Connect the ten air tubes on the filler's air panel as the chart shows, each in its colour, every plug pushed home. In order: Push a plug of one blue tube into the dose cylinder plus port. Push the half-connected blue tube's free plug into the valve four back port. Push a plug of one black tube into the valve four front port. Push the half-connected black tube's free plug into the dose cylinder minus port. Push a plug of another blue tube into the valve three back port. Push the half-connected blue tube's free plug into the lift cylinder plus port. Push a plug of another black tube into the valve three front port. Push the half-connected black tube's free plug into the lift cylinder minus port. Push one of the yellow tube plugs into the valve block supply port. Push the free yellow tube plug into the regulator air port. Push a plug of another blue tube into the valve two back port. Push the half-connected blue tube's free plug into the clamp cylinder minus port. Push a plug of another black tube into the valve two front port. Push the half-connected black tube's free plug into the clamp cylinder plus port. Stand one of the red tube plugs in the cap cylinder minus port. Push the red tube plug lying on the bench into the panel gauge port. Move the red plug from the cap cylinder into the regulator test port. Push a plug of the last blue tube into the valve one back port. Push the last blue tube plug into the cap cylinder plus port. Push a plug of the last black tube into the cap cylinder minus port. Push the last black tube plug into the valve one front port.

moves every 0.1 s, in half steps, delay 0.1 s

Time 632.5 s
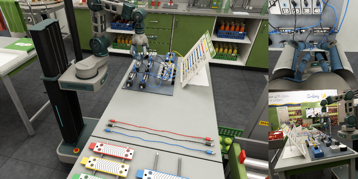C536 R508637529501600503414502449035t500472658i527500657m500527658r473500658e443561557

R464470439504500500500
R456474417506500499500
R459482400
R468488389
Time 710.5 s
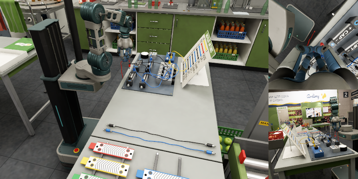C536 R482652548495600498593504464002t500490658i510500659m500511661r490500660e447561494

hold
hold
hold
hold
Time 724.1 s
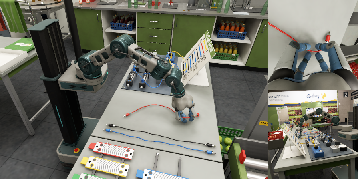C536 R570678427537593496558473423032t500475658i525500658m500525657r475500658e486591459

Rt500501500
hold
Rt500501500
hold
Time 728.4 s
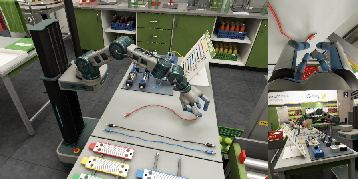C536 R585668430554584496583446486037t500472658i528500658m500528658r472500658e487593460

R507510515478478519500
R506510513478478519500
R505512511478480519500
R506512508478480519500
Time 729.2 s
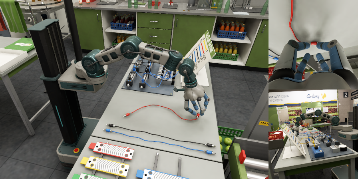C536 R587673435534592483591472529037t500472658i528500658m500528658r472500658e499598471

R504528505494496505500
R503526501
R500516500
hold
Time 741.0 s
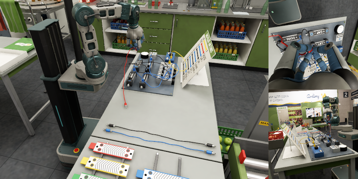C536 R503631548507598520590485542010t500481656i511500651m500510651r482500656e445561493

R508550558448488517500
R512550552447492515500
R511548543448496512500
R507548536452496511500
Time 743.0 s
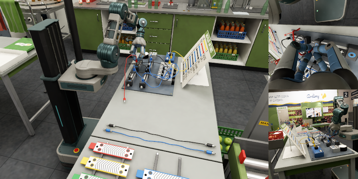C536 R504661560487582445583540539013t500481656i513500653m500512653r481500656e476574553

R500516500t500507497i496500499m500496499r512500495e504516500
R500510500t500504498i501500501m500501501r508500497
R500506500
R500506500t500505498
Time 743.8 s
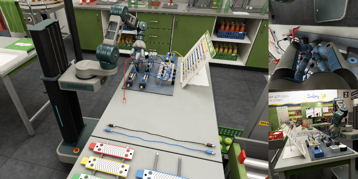C536 R504665560487582444583540539012t500481656i512500653m500512653r481500656e477576553

Rt500510495i492500495m500492495r517500491
R502504499t500512494i490500494m500490494r519500490
R502508499t500512494i490500494m500490494r519500490
R502510499r519500490
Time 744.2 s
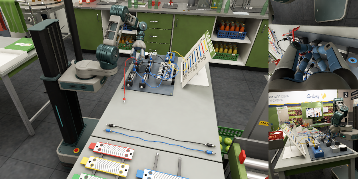C536 R504665560486582444583540539009t500482656i510500652m500510652r482500656e477576553

R501508497
R499506498
hold
hold
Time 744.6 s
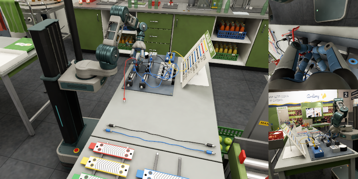C536 R504666560486582444583540539008t500482656i510500652m500509652r482500656e477577553

R500500500
hold
hold
hold
R500500500
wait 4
Rt500510495i493500496m500494496r516500491
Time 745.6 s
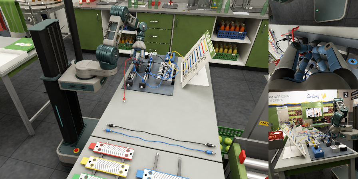C536 R504666560486582444583540539009t500482656i510500652m500509652r482500656e477577553

Rt500503499i502500501m500502501r507500497
Rt500496501i511500504m500511504r497500500
Rt500494501i513500505m500514505r494500501
Rt500495501r494500501
Rt500496501r495500501
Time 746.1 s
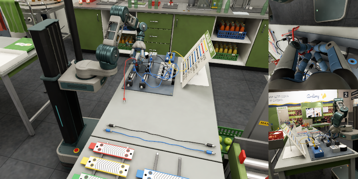C536 R504666560486582444583540539027t500476657i522500657m500522657r477500657e477577553

R503492507t500499501r497500501
R506480519i502500501m500502501r500500501
R505452522508500499500t500501500r501500500
R501422513522500495500t500499500i502500501m500502501r499500500
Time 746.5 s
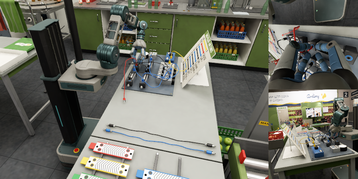C536 R505661564487583446583539540029t500476658i524500657m500524657r476500658e476574554

R495406480535504491500t500497500i504500500m500503500r497500500
R490410443543510487500
R485428417542524486500
R483448409535538486500i501500500
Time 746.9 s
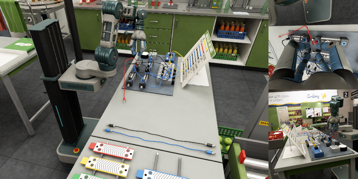C536 R504644555491596473589520541035t500473658i527500657m500527658r473500658e465565522

R484466421526550489500
R489480437516558493500
R492490449511562495500
R494494457508564494500
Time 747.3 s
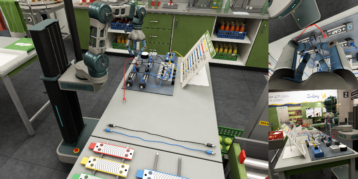C536 R501638541492599489600509504035t500473658i527500657m500527657r473500658e453563501

R493496459508564494500
R490496458507562492500
R488496459507562490500
R487496462504562489500e448500471
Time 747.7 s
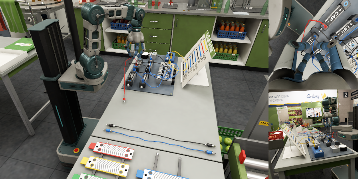C536 R499638533495600498591503459035t500473658i527500657m500527657r473500658e445562492

R488498464503562488500
R488498464502562486500
R490498463501560487500
R490500463497560488500
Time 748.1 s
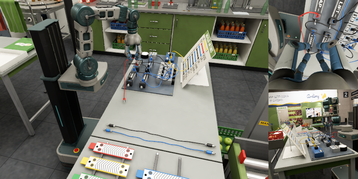C536 R497637525505600500563497423035t500473658i527500657m500527657r473500658e434561487

R488500464497562488500
R489500466495562489500
R489500466492560488500
R489502466491560489500
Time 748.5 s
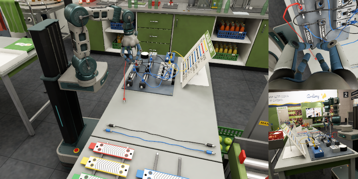C536 R495637517512599493521490403035t500473658i527500657m500527657r473500658e429561484

R488502464491560489500
R487502462489560490500
R485506461485560491500
R485508461483560492500
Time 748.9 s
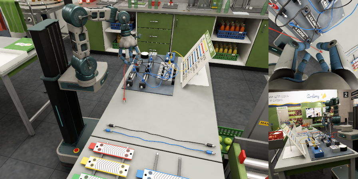C536 R493638508513597479476483405035t500473658i527500657m500527657r473500658e428561484

R485510456481560493500
R481514452478558495500
R470522443471552498500
R454532431460544498500e536502526
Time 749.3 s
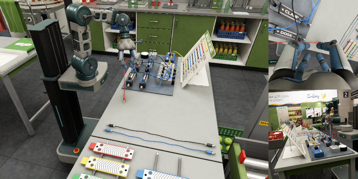C536 R488641497505592460438472427035t500473658i527500657m500527657r473500658e433561488

R446542428453532499500e533500520
R446552434454518501500e526502528
R453556449462506504500e516508541
R463558462473502503500e512514545
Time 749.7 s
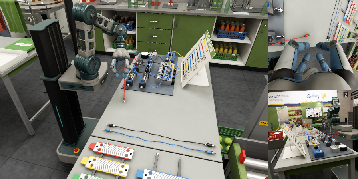C536 R477650482498575434427453450035t500473658i527500657m500527657r473500658e438562494

R475552474481500502500
R486542484487500501500
R492528493494500501500
hold
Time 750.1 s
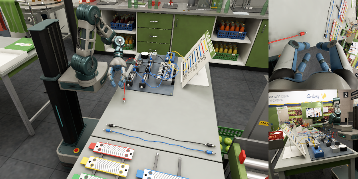C536 R473659478497567425427448456035t500473658i527500657m500527657r473500658e441565502

hold
hold
R517510490496494502500
R537522479492490501500
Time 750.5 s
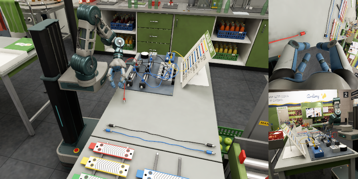C536 R474660477498566425428447455035t500473658i527500657m500527657r473500658e442565503

R545538473487486501500
R542548472485482500500
R527554477487486499500
R515552485493492499500
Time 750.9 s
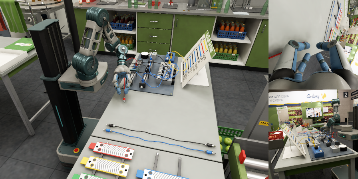C536 R483670471505558419433442454035t500473658i527500657m500527657r473500658e452572513

R506544493
R501532497t500501500r501500500
R500522500t500505498i494500498m500494498r507500498
R500516500t500503500i497500500m500497500r503500500
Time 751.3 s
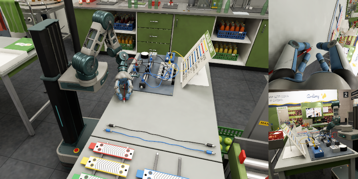C536 R484677470507557418433442454032t500475657i527500657m500526657r475500657e457577517

R500516500t500504499i493500498m500493498r506500498
R500516500t500505498i488500495m500488495r510500496
Rt500507496i484500492m500484492r514500493
hold
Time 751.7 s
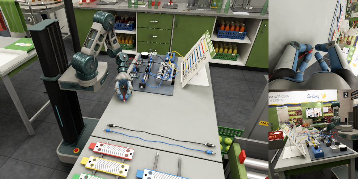C536 R484678470507557418433442454014t500481655i515500653m500514653r481500655e457578518

R500500500i493500496
R500476500m500497498
R500466500
Rt500503499i502500501m500502501r507500497
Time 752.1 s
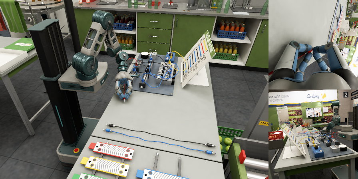C536 R484675470507558419433442453011t500481654i511500651m500511651r481500655e455575515

R500494500t500502500i504500502m500504502r505500498
Rt500500501i507500503m500507503r502500499
Rm500505503
R500486500503500501500t500503499i502500502m500502502r503500499
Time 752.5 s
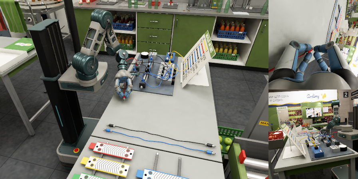C536 R484674470507558419433442453019t500478656i517500653m500516653r481500655e455575515

R503462501507500501500e471476465
R503434507512500501500r504500499e449460444
R506410517518500501500t500504498i498500499m500498499r505500498e437452428
R514400531524500500500t500505498i496500498m500496498r507500497e443454422
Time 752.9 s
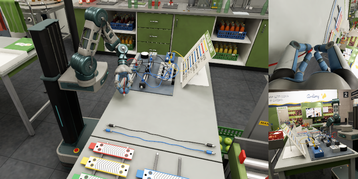C536 R484661472506565424434446448018t500479656i516500654m500516654r481500655e445567504

R521398547527500501500t500506497i494500497m500494497r509500496e463466433
R530408561530492504500t500507497i494500497m500494497r510500495
R534426570528478505500t500508497i494500497m500494497r511500495
R534444570525462506500t500509496i494500497m500494497r513500494
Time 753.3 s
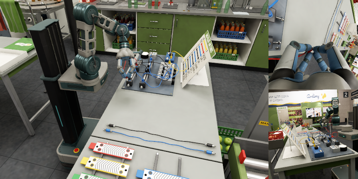C536 R490642485510580441440458432012t500480656i512500652m500511652r483500655e438561491

R533458569521446508500
R531468565519438507500t500510495i494500497m500494497r513500493
R531474563517436508500
R532480562516436511500
